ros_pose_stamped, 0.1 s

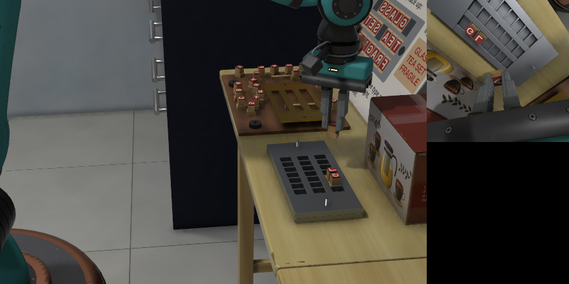R 738 51 96, 0 0 -100, -92 38 0, 14. Camera 613 -1014 606, -7 88 -46, 100 7 -2
pose: {position: {x: 0.7385, y: 0.0513, z: 0.0964}, orientation: {x: 0.556, y: -0.831, z: 0.000, w: 0.000}}
gripper: {position: 0.0139}

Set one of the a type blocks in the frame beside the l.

pose: {position: {x: 0.7330, y: 0.0183, z: 0.0906}, orientation: {x: 0.717, y: -0.697, z: 0.000, w: 0.000}}
gripper: {position: 0.0000}
